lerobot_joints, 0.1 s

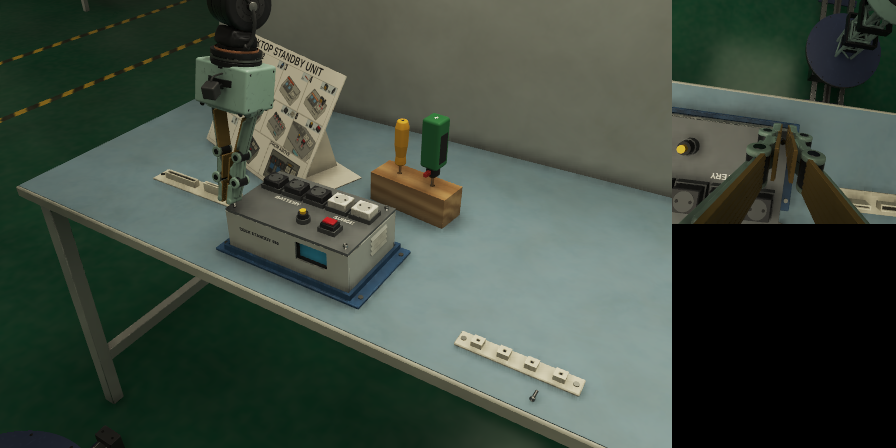R joints 32 40 117 -10 35 157, 536 -349 144, -21 2 -98, -1 100 2, 7. Torso joints 187. Base. Camera -196 -1096 759, 68 47 -56, 56 -83 -2
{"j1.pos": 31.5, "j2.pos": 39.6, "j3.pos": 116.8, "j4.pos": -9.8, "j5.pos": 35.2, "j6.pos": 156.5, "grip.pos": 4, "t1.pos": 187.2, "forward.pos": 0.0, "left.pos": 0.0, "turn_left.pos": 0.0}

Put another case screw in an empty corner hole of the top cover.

{"j1.pos": 31.6, "j2.pos": 39.9, "j3.pos": 116.9, "j4.pos": -9.9, "j5.pos": 34.6, "j6.pos": 156.6, "grip.pos": 3, "t1.pos": 187.2, "forward.pos": 0.0, "left.pos": 0.0, "turn_left.pos": 0.0}
